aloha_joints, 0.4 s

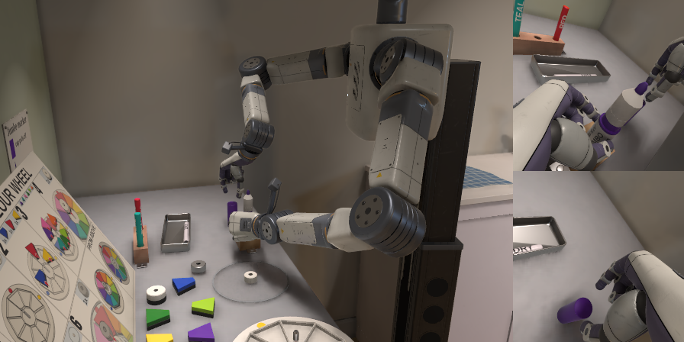R joints 81 24 -117 113 47 -96 146, 459 -124 115, 0 0 -100, 68 -73 0, 29, tips 14 16 124, 15 77 125, 7 44 74, -10 40 66, -21 39 60. L joints 20 45 -69 103 38 -1 72, 407 10 76, -13 -89 -44, -99 15 0, 12, tips 15 -29 124, 15 -67 125, 7 -45 63, -11 -43 56, -22 -42 51. Torso joints 889. Camera 386 1118 568, 0 -95 -30, -100 0 0
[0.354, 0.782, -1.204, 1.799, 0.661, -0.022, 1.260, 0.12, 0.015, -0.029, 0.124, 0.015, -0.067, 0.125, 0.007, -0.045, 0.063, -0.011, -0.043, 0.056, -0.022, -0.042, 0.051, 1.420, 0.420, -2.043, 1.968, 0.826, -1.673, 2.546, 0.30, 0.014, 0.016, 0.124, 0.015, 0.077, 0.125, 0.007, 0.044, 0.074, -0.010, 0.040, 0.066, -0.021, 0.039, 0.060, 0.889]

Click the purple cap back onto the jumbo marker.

[0.354, 0.782, -1.203, 1.799, 0.661, -0.022, 1.260, 0.00, 0.020, -0.067, 0.107, 0.024, -0.023, 0.101, 0.007, -0.044, 0.063, -0.011, -0.043, 0.056, -0.022, -0.042, 0.051, 1.391, 0.415, -2.056, 1.944, 0.798, -1.658, 2.551, 0.21, 0.015, 0.022, 0.124, 0.015, 0.072, 0.125, 0.007, 0.044, 0.073, -0.010, 0.040, 0.066, -0.021, 0.039, 0.060, 0.889]
